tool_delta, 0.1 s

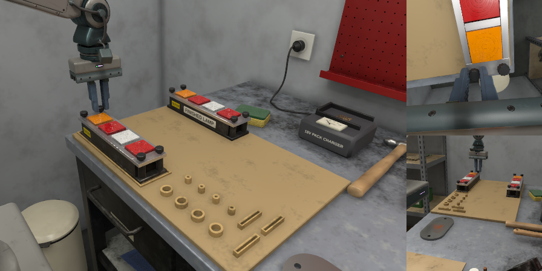R -242 335 753, 1 100 -1, -79 0 -62, 15. Base. Camera 415, 2 48 88, 100 -5 0

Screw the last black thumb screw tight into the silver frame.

R500500500500499545491 B500500500
